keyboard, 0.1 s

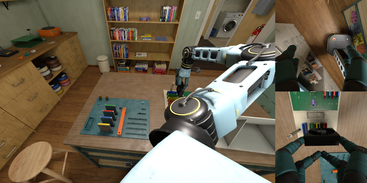R 283 458 543, -1 100 -1, -10 -1 -99, 73, tips 19 -43 131, 19 46 131, -19 6 125, -19 -6 125. L -409 431 -232, 0 100 0, 58 0 82, 112, tips 19 66 131, 19 -66 131, -19 -66 131, -19 66 131. Base. Head -55 44. Camera 661, 0 70 72, 100 0 0

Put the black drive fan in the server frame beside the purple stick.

R> d12 f17 w3 x15
